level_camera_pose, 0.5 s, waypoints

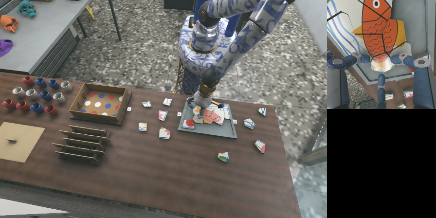R 184 723 441, -1 100 0, -88 -1 -48, 53, tips 0 -36 136, 27 16 138, -31 18 137. Base. Camera 753, 0 85 53, 100 0 0
R546681360499600500412499452053t500500500i500500500m500500500 B500500500

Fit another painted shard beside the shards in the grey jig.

R546681360499600501412499452065t500501500i517510507
